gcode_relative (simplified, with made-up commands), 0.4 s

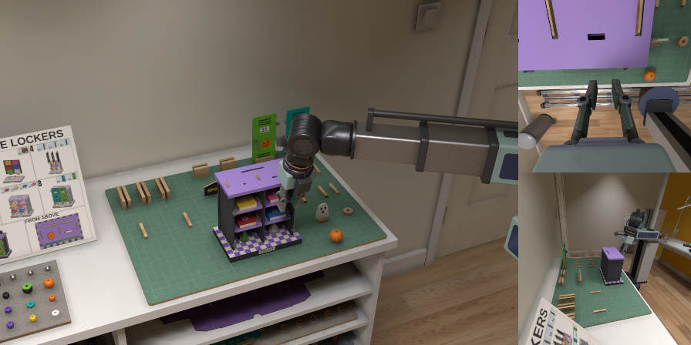R 476 579 166, 26 0 -97, 0 -100 0, 24. Base. Camera -616 1138 1095, 75 -33 -57, -39 -92 1

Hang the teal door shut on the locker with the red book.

G91 G1 X-5.4 Y-12.6 Z3.9
